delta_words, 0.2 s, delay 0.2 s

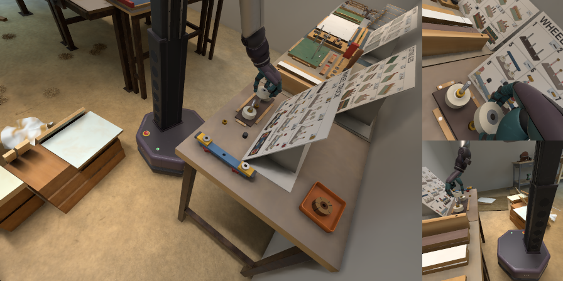R 303 496 670, 0 100 0, 98 0 -19, 49, tips 15 15 124, 24 79 125, 6 78 125, -11 42 56, -22 42 51. Base. Camera 1412, 13 78 61, 99 -17 0

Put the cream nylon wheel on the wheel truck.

R left 2 down 7 near 1 close 15t501521496i499487498m500489497r500500500l500500500 B500500500
